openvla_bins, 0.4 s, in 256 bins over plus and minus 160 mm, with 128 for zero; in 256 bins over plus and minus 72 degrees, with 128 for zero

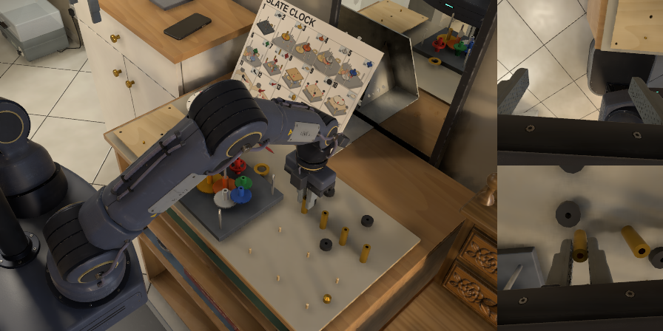R 133 81 1132, -1 70 71, 66 54 -53, 15. L -397 -381 1175, -1 70 71, 65 55 -53, 110. Base. Camera 914, 1 -70 -71

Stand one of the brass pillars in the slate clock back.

122 107 114 128 128 128 0 128 128 128 128 128 128 255 128 128 128
